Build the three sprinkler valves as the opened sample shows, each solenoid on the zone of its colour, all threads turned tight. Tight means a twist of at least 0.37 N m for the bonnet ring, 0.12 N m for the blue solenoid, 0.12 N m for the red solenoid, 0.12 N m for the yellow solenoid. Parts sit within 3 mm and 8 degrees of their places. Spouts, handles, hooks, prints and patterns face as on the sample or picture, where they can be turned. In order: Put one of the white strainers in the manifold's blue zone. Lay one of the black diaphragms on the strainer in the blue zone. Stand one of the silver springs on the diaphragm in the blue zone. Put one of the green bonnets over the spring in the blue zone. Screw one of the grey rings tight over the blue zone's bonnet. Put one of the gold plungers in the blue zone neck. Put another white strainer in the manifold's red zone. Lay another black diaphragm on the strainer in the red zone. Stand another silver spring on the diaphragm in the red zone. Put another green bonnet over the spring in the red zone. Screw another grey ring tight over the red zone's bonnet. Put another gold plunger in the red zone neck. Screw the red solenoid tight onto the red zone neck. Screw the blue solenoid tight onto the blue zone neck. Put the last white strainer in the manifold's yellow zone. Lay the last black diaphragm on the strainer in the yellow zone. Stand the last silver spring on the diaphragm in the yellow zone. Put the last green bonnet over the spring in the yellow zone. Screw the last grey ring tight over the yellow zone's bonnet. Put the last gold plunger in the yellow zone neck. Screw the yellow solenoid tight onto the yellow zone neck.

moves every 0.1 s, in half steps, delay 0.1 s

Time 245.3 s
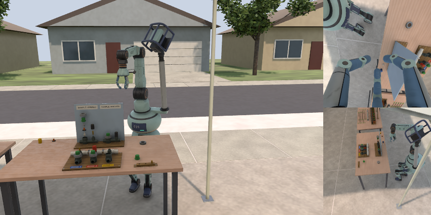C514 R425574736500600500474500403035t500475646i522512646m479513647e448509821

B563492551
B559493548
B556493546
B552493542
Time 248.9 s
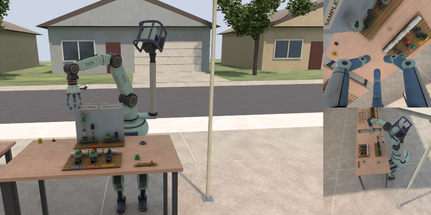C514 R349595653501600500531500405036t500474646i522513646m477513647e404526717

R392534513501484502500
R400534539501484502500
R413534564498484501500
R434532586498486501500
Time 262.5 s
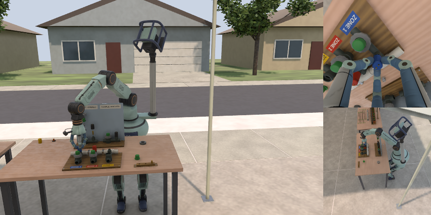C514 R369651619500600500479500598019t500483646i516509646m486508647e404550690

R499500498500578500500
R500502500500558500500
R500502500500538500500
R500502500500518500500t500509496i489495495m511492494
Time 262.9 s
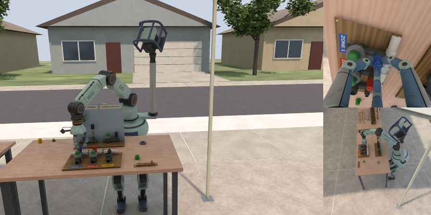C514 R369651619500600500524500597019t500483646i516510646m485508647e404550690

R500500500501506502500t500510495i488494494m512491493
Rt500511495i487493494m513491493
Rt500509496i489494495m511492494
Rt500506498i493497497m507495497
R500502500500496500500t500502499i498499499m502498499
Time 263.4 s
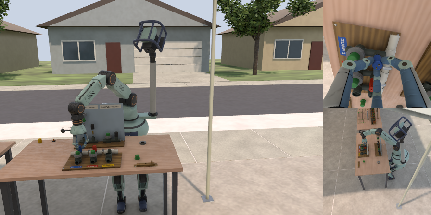C514 R369651619500600500527500596019t500483646i516510646m485508647e404550690

R500502500500490500500t500499500i501501500m499500500
R500502500500476500500t500497500i503501500m497501500
R500502500500456500500t500495500i504502500m496502500
R500500500500428500500t500493499i506503500m493505499
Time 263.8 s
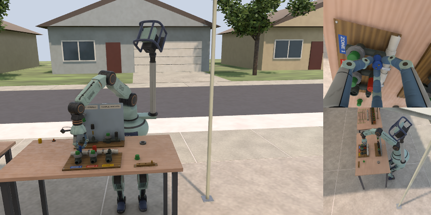C514 R369651619500600500518500598023t500481647i518511646m483509647e404550690

R500500500502404499500t500495500i504502501m495504500
R500500500502396499500i501501501m497502500
R500500500500394500500
R500500500499392498500
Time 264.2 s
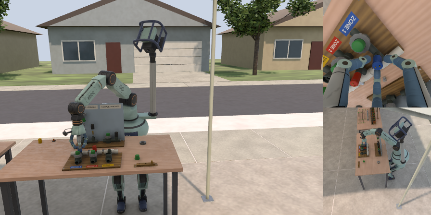C514 R369651619500600500446500584035t500475646i522513647m478513647e404550690

R500500500499392498500
R499500498500392500500
R500500500500394500500
R500500500502392499500
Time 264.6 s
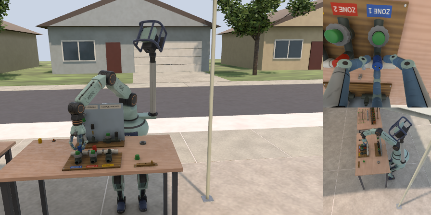C514 R369651618500600500402500518035t500475647i521513647m478512647e404550690

R498500501500392500500
R498500501500392500500
R500500500500392500500
R500500500500392500500
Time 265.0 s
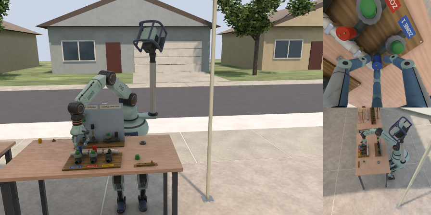C514 R369651619500600500419500441035t500475647i521513647m478512647e404550690

R500500500502394499500
R500500500502392499500
R500500500500392500500
R500500500500392500500
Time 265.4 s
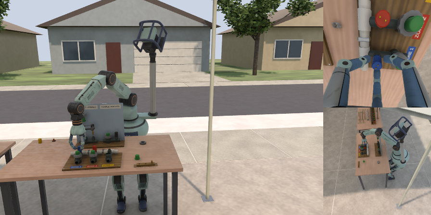C514 R369651619500600500478500402035t500475647i521513647m478512647e404551689

R500500500500392500500
R500500500500394500500
R500500500500394500500
R500500500500392500500
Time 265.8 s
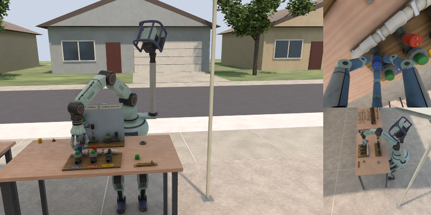C514 R369651619500600500555500417035t500475647i521513647m478512647e404550690

R500500500500390500500
R500500500500392500500
R500500500500394500500
R500500500500394500500
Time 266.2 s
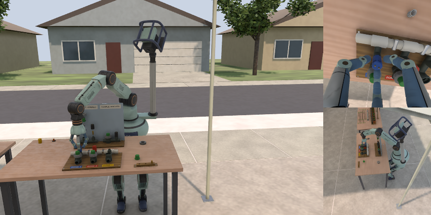C514 R369651619500600500599500484035t500475647i521513647m478512647e404550690

R500500500500394500500
R500500500500408500500
R500500500500424500500
R500500500500442500500
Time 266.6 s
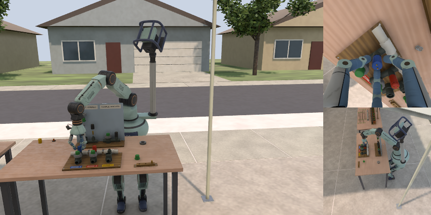C514 R369651619500600500578500562035t500475647i521513647m478512647e404550690

R500500500500462500500
R500500500500480500500
hold
hold
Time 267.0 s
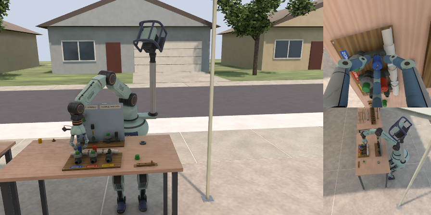C514 R369651619500600500560500580035t500475647i521513647m478512647e404550690

R500500500500504500500t500505500i495497500m505498500
R500500500500508500500
R500500500500508500500t500505500i495497500m505497500
R500500500500512500500t500505500i495497500m505497500
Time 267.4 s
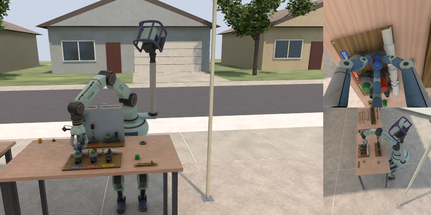C514 R369651619500600500563500578026t500479647i518511647m481511647e404550690

R500500500500524500500t500505500i495497500m505497500
R500500500500540500500t500505500i499499500m505497500
R500500500500552500500t500503498i495497497m504497497
R500502500500562500500t500507496i489494494m509494494
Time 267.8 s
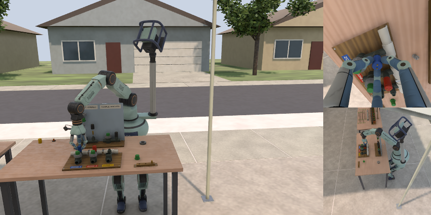C514 R369651619500600500576500565021t500482647i516509648m484510648e404550690

R500502500500580500500i488493494m510494494
R500500500500594500500t500508496i488494494
R500500500500600500500t500509496i487493493m511493494
R500500500501604502500i486493492m513492493
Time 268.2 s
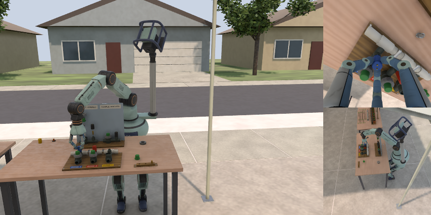C514 R369651619500600500599500513020t500482646i516509647m485509646e404550690

R500500500501604502500t500510495i485492492
R500500500500604500500
R500498500500602500500i486493493
R500498500500600500500
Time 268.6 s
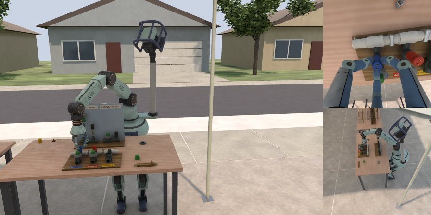C514 R369651619500600500579500439019t500482646i515509646m485509646e404551689

R500500500498604501500
R500500500498604501500
R500498500500604500500
R500500500500602500500
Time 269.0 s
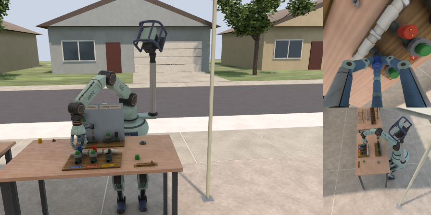C514 R369651619500600500504500400019t500482646i515509646m485509646e404551689

R500500500500600500500
R500498500500602500500
R500500500500602500500
R500500500498602501500
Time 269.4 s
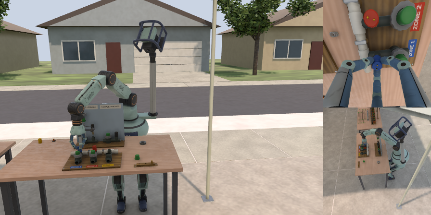C514 R369652619500600500434500425019t500482646i515509646m485509646e404551689

R500498500498604501500
R500498500500602500500
R500500500500602500500
R500500500500602500500
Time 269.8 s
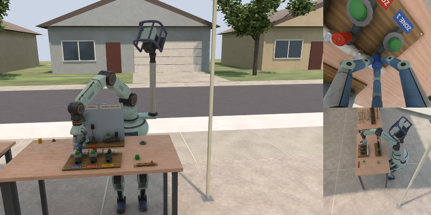C514 R369652619500600500400500492019t500482646i515509646m485509646e404551689

R500498500500604500500
R500500500500604500500
R500500500498600501500
R500498500498602501500
